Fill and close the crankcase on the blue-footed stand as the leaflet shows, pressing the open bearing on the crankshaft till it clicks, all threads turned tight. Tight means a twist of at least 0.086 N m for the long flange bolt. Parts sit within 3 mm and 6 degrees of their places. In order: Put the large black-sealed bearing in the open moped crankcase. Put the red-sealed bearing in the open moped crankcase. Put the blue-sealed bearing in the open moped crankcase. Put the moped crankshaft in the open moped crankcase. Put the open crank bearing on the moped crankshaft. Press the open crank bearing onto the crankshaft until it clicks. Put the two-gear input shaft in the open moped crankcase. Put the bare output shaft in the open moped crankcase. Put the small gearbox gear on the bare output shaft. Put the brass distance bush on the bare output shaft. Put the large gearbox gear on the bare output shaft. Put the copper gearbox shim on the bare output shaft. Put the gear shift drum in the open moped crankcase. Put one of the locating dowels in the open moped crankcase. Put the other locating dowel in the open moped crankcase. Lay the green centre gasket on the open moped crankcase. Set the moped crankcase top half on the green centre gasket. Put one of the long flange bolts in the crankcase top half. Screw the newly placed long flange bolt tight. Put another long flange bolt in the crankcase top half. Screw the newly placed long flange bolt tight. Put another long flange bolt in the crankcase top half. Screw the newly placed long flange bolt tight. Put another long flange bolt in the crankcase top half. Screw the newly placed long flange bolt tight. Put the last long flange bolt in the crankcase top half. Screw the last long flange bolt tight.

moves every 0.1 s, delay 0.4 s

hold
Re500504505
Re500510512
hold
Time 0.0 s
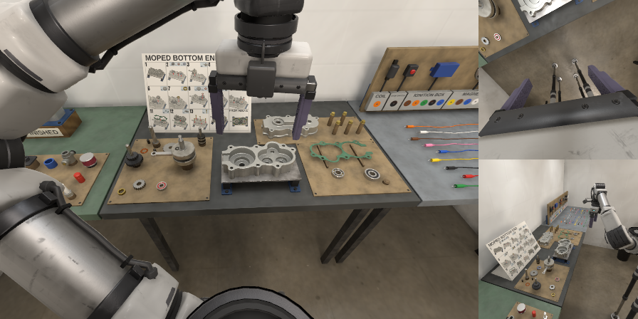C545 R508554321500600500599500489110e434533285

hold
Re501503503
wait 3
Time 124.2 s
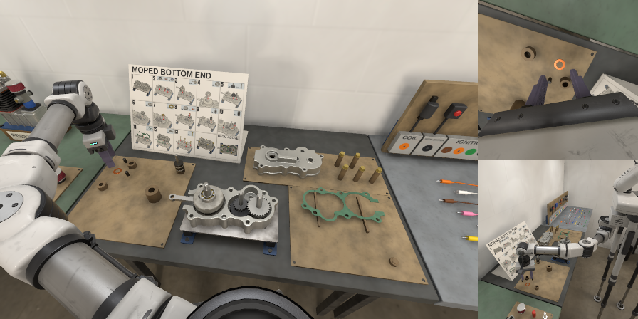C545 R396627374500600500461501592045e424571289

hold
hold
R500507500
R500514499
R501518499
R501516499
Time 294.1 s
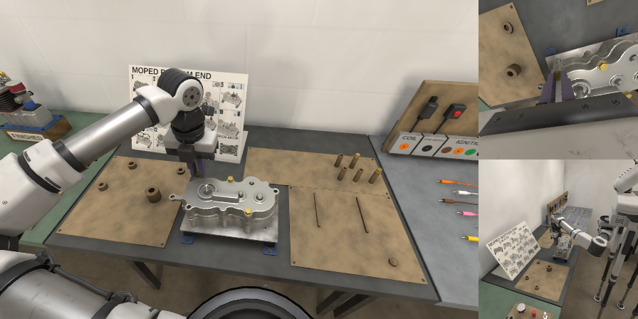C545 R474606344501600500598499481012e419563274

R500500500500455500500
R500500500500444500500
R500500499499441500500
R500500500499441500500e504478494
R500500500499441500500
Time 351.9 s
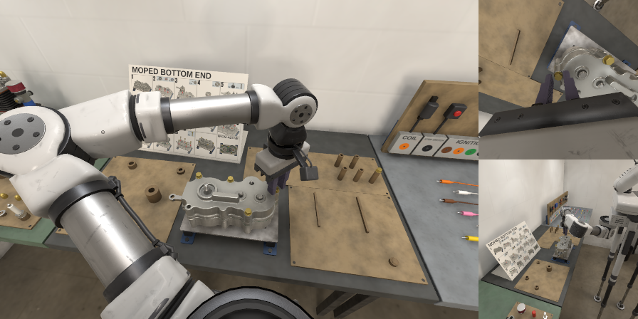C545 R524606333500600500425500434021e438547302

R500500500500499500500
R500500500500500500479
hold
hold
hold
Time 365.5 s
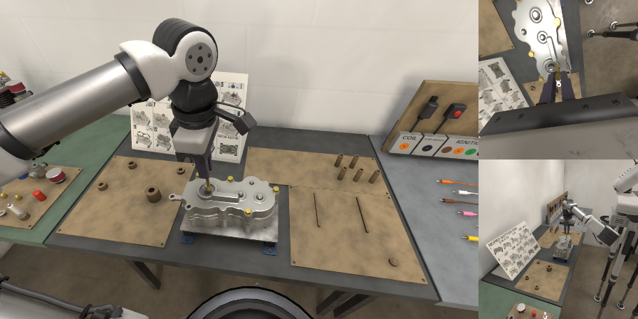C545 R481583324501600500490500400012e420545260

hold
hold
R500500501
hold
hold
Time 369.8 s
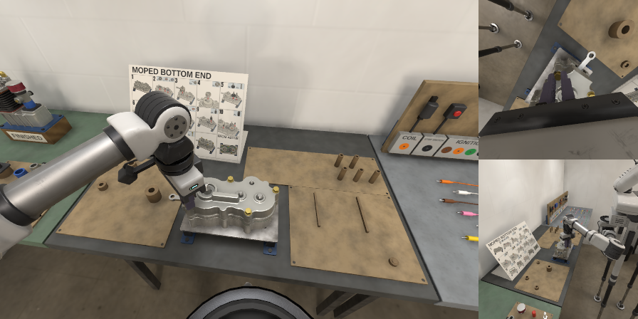C545 R471605321499600500443500582012e415561252

R500500500500557499500e500501500
R500500500500558499500e500500500
R500500500501557499500e501497498
R500500500501557499500e500501499
R500500500501557499500e500498497
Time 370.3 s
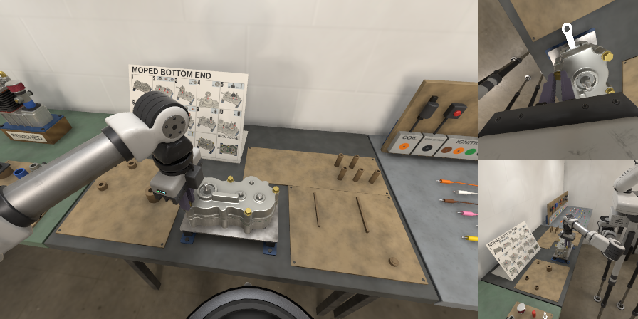C545 R471605321500600500539500592012e415562252

R500500500501556500500
R500500500501546500500e499511504
R500500500500535500510
R500500500500520500509
hold
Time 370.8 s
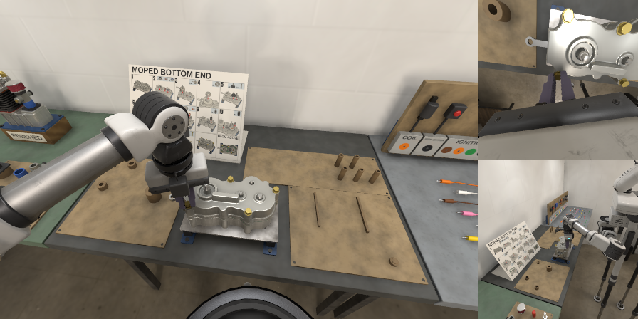C545 R471605321500600500599500516012e415561252

hold
hold
hold
R500500500500496500500
R500500500500477500500
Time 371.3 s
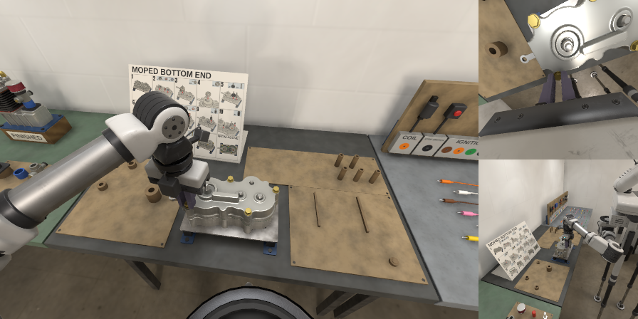C545 R471605321500600500596500473020e414565253

R500500500500455500500
R500500500500443500500e504475490
R500500500499441500500
R500500500499441500500
R500500500500441500500e508472491
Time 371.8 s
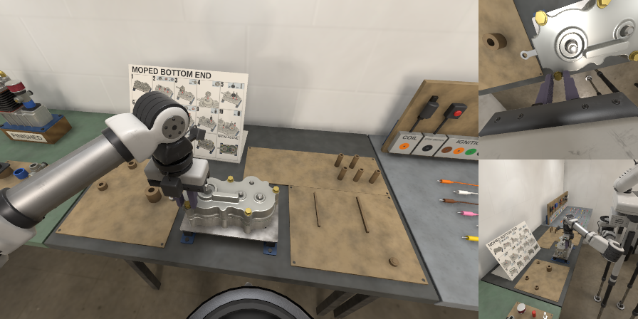C545 R471605321500600500600500494021e415564253

R500500500500441501500
R500499500500441501500e504486496
R500500500500441500500e501497498
R500500500500441500500e499504500
R500500500499441500500e501497499
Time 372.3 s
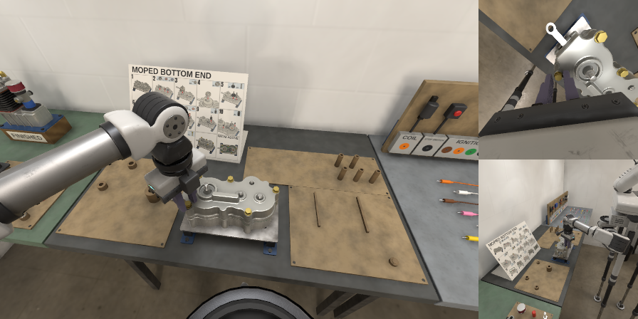C545 R471605321500600500555500583021e418551248

R500500500499441500500e500500500
R499500500500441501500e499502500
R500500500500441501500e500501500
R500500500500441501500e499503501
R500500500500441500500e501497498
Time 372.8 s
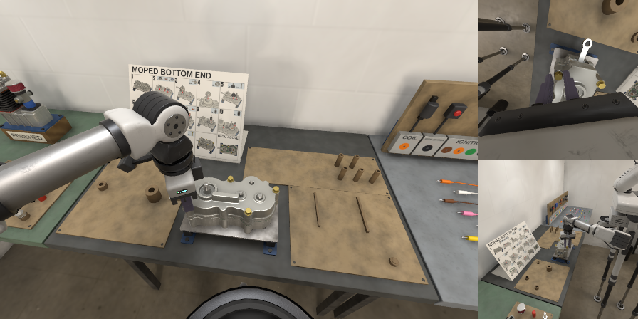C545 R471605321500600499456501590021e419547247

R500500500500441500500e500500500
R500500500499441500500e500499500
R501500500499442500500e499503502
R500500500499441501500e501497499
R500500500500441501500e501499500
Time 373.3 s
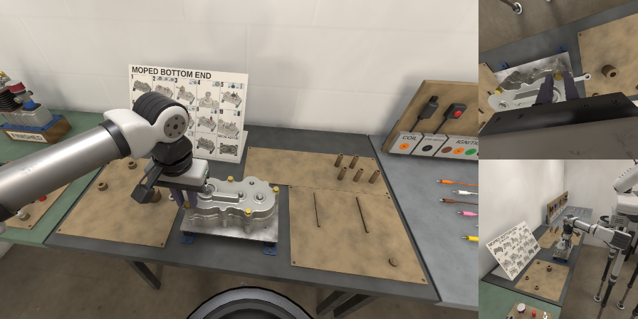C545 R471605321500600500400500507021e419547247

R500500500500441501500e500501500
R500500500500441501500e500500500
R500500500499443500500e498504501
R500500500499452500500e499502501
R500500500500464500500
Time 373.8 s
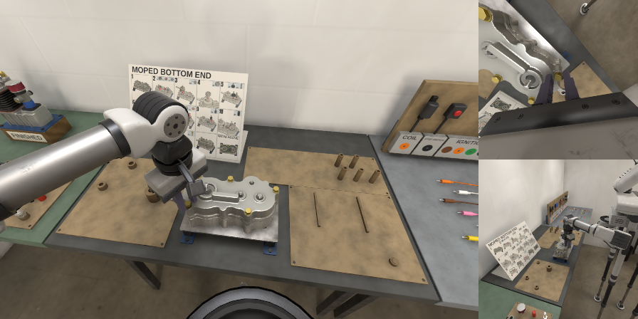C545 R471605321500600500444500417021e419547247

R500500500500480501500
hold
R500500500500499500500
R500500500500500500479
R500500500
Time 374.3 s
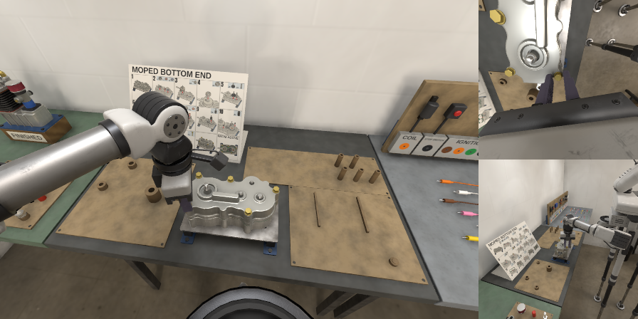C545 R471605321500600500523500403021e419547247

hold
hold
hold
hold
R500500500500523499500
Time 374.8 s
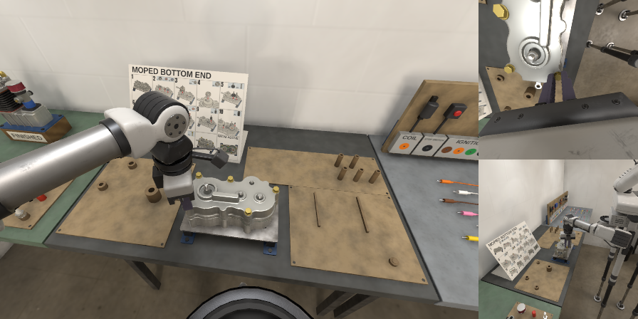C545 R471605321500600500526500403012e419545247

R500500500500546499500
R500500500500558499500e491529509
R500500500500558499500
R500500500501558499500
R500500500501558499500
R500500500501559499500e498511502
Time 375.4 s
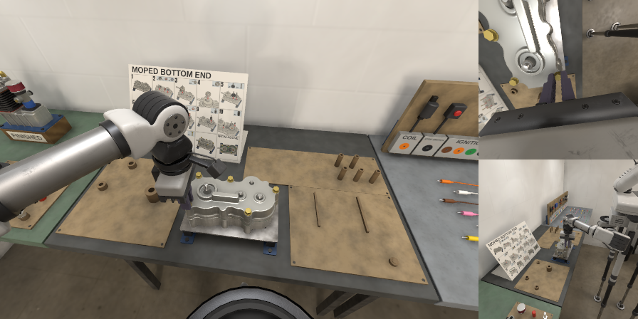C545 R471605321500600500485500401012e418549248

R500500500500559499500
R500500500500558499500e500498499
R500500500501558499500e500501499
R500500500501558499500e501495497
R500500500500559500500e499503501
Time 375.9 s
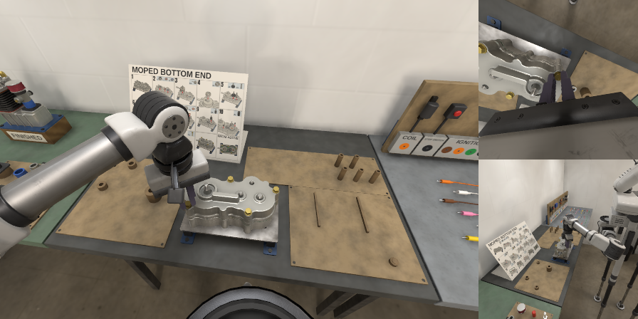C545 R471605321500600500407500463012e415561252

R500500500500559500500e499501500
R500500500500558499500e499503500
R500500500500558499500e500498499
R500500500500558499500e500500500
R500500500500559499500e500497498
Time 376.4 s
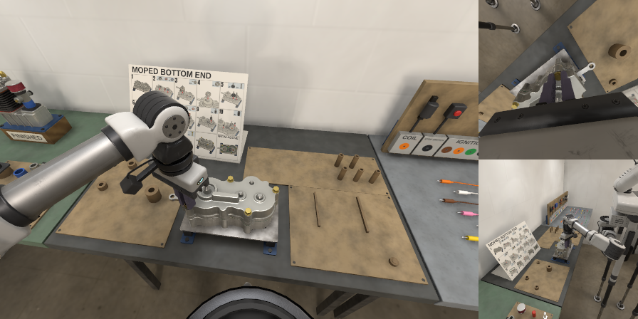C545 R471605321500600500421500561012e415561252

R500500500500559499500e499500498
R500500500501558499500e499506500
R500500500501558499500e500502500
R500500500500559500500e500501502
R500500500500559500500e500496499
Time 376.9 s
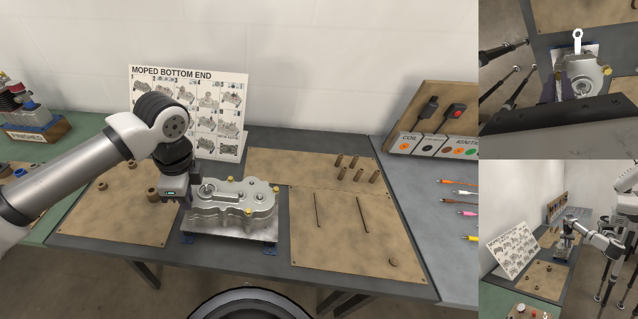C545 R471605321500600499512500599012e415561252

R500500500500558499500e499502499
R500500500501556499500e501497498
R500500500501548499500
R500500500500536500510e498506501
R500500500500520500509
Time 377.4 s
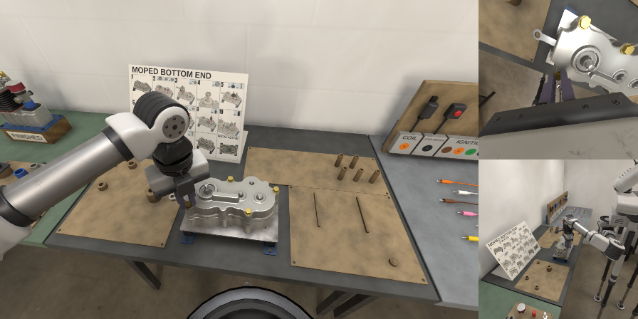C545 R471605321500600499591500541012e415562252

hold
hold
R500500500500496500500
R500500500500477500500
R500500500500455500500
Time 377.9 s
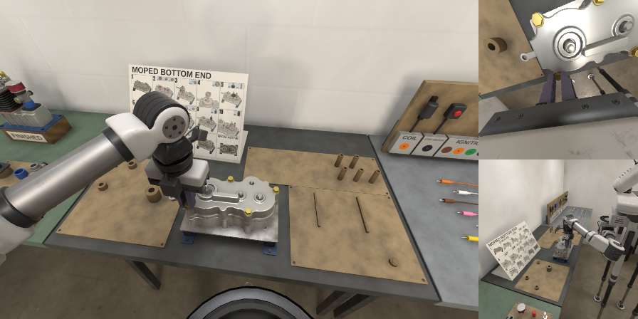C545 R471605321500600500598500479017e415563252

R500500500500443500500e505474490
R500500500499441500500
R500500499499441500500
R500500500499441501500
R500500500500441501500e504486496
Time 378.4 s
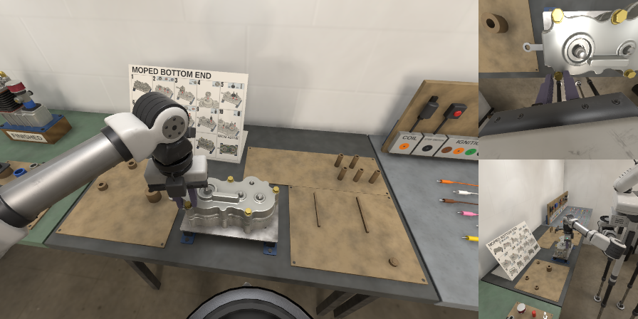C545 R471605321500600500598500520021e415560251

R500500500500441500500e504491497
R500500500500441500500e500500498
R500500500500441500500e501500500
R500500500500442501500e499503501
R500500500499441501500e498503501
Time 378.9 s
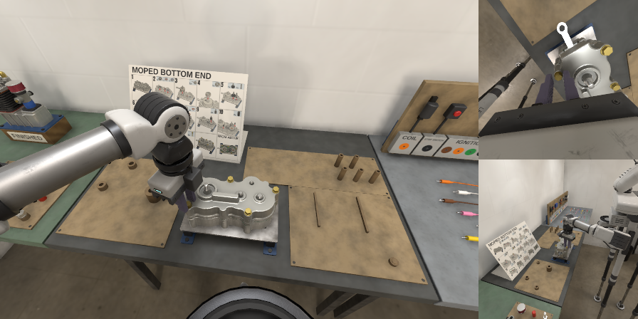C545 R471606321500600500532500595021e419548248

R500500500499441500500e500500500
R500500500500441500500e500500499
R500500500500441501500e500498498
R500500500500441501500e499503501
R500500500499441500500e501497499
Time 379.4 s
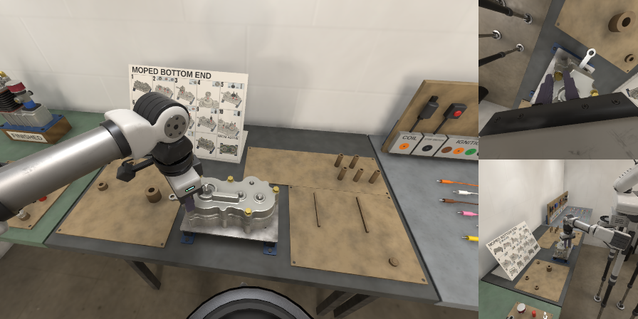C545 R471605321500600499434501575021e419548248

R500500500500441500500e500500499
R500500500500441501500e501498500
R500500500500441501500e500502501
R500500500499441500500e499503501
R500500500499441500500e499501500
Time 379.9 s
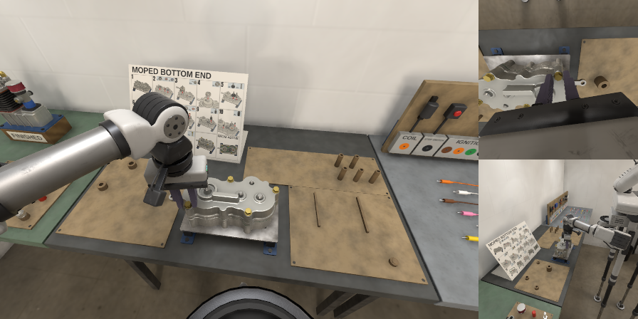C545 R471605321501600500402501481021e419547247

R500500500499441501500e500499501
R500500500500443501500e501497499
R500500500500452501500
R500500500500464500500
R500500500500480500500
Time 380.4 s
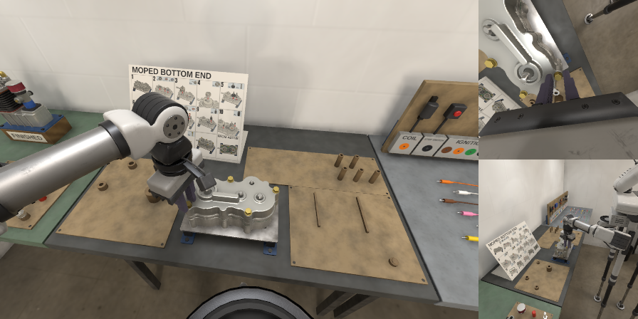C545 R471606321501600500467500406021e419548247

hold
R500500500500499500500
R500500500500500500479
hold
hold
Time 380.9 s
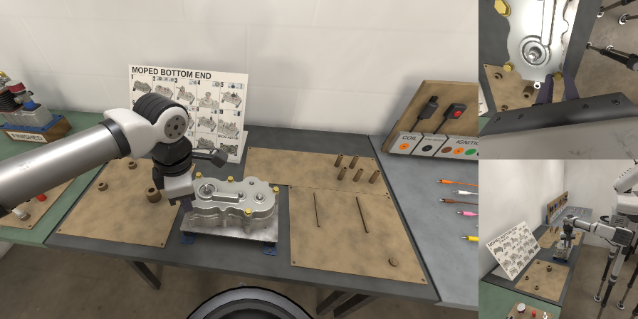C545 R471605321500600500530500405021e420543246

hold
hold
hold
hold
hold
R501500500500523500500
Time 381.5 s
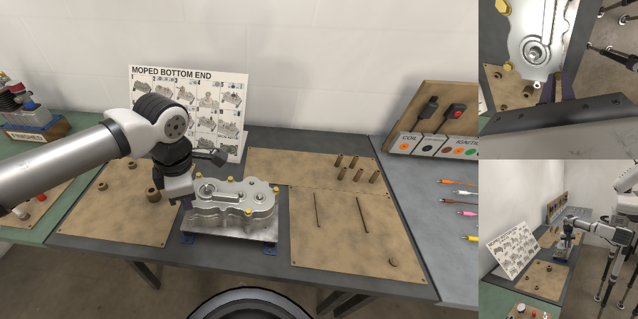C545 R471605321500600500530500405012e420543246

R501500500500547500500e490526507
R501500500500558499500
R501500500500559499500
R501500500500559499500
R501500500500559499500
R501500500500559499500
R501500499500559499500e498510502
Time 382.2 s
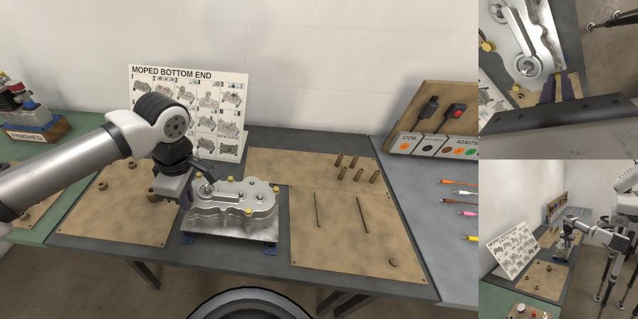C545 R471605321500600500470500405012e418551248

R500500499500559498500
R500500499500559499500e500500498
R500500499500559499500e500501500
R500500499500559499500e501495498
R500500499500559499500e500502500
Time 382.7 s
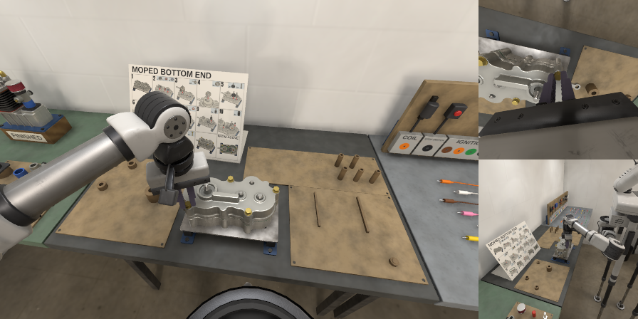C545 R471605321499600500402499478012e415561252

R500500499500559499500e501496498
R500500499500559499500
R500500500500559499500e499503500
R500500500500559499500e500502501
R500500500500558499500e501495499
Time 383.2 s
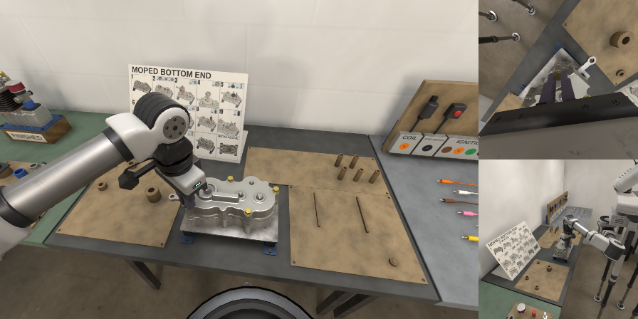C545 R471605321500600500432500573012e415561252

R500500500500558500500e499501500
R500500500500559500500e500498500
R500500500500559499500e500500500
R500500500501559499500e500503500
R500500500501559499500e500503500
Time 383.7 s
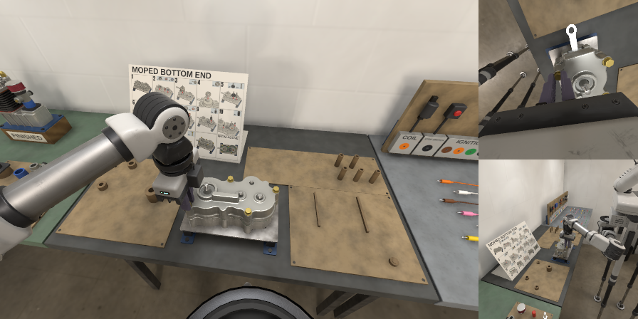C545 R471606321500600500529500596012e415562252

R500500500501557499500e500506502
R500500500500548499500
R500499501500536500510
R500499501500520500509
hold
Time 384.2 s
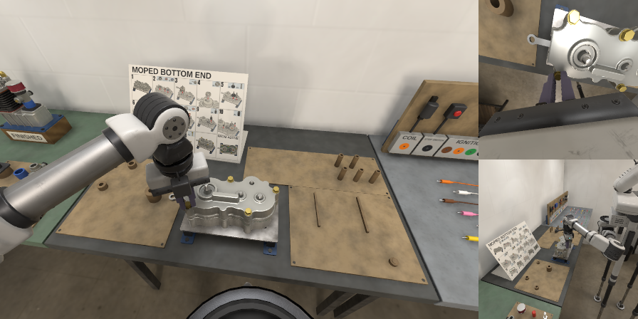C545 R471606321500600500597500524012e415562252

hold
R500500500
hold
R500500500500496500500
R500500500500477500500
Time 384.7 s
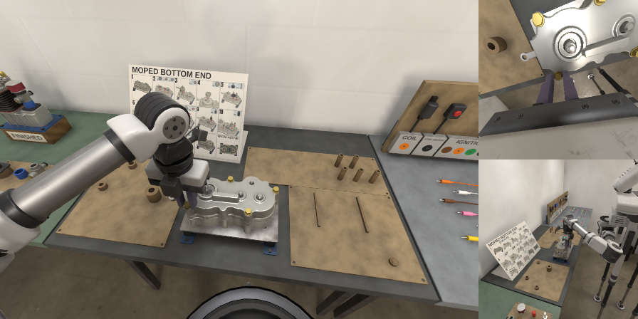C545 R471606321500600499598500480021e414566254

R500500500500456500500
R500500499500444500500
R500500499500441500500e506472490
R500500500500441500500
R500500500499441500500
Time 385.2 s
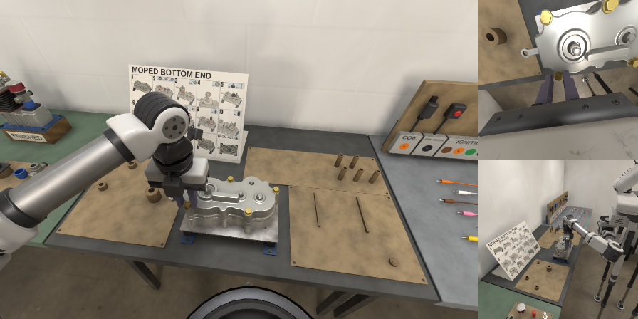C545 R471606321500600500600500501021e415565253

R500500500499441500500
R500500500500441501500e505483495
R500500500500441501500e503490497
R500500500500441500500e501498499
R500500500500441500500e501498499
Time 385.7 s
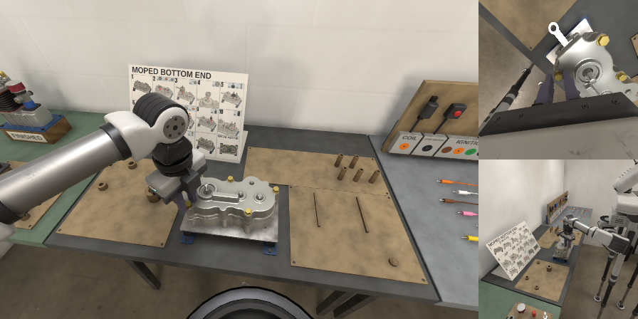C545 R471606321501600499550500587021e417552249

R500500500500441500500e499504500
R500500500499441500500e501497499
R500500500499441500500e500501500
R500500500499441501500e500499500
R500500500500441501500e499503501
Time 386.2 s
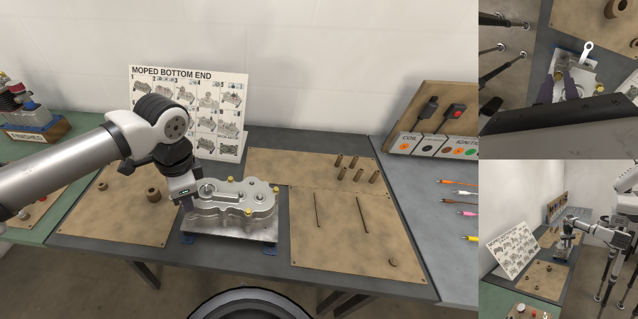C545 R471606321500600500450500587021e419547247

R500500500500441501500e499503501
R500500500500441501500e500500500
R500500500499441501500e500499500
R500500500499441500500e501497499
R500500500500441500500e499503500
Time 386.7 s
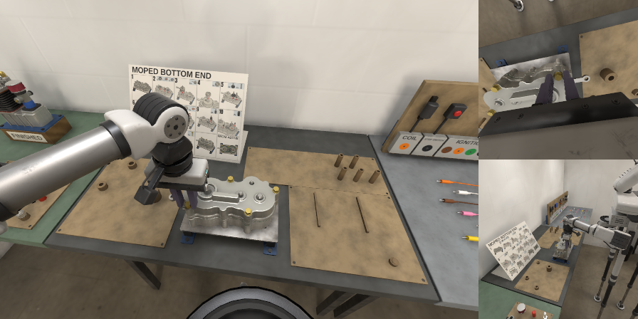C545 R471606321500600500400500500021e419547247

R500500500500441501500e501497499
R500500500500441501500e500500500
R500500500499443501500e501495499
R500500500500452500500
R500500500500464500500
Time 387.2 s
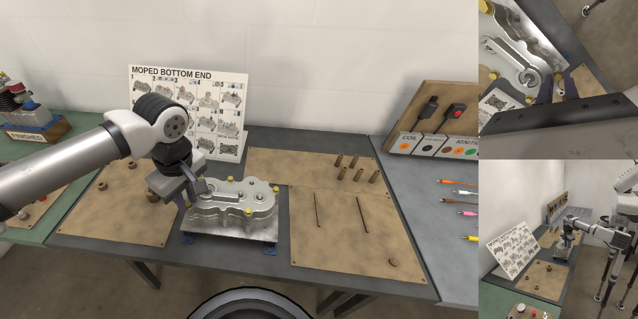C545 R471606321501600500450500414021e419547247

R500500499500480500500
R500500500
hold
R500500500500500500479
hold
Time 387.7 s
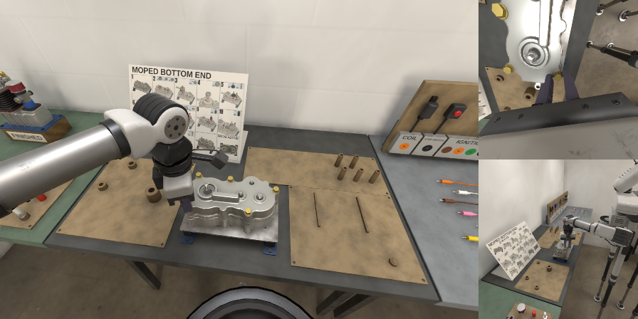C545 R471606321500600500529500404021e420543246

hold
hold
hold
hold
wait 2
R500500500500523500500
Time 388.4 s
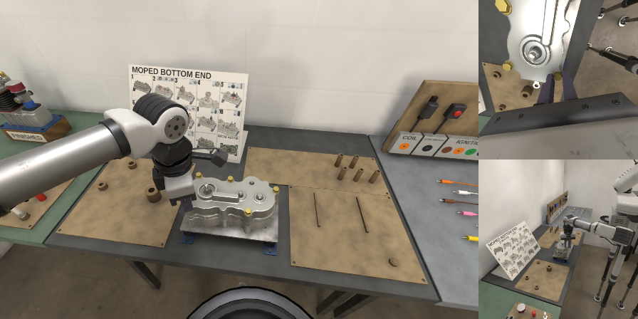C545 R471606321500600500532500405012e421542246

R500500500500547500500
R500500500500559500500
R501500500500559499500e490531509
R501500500500559499500
R501500500500559499500
R500500500500559499500
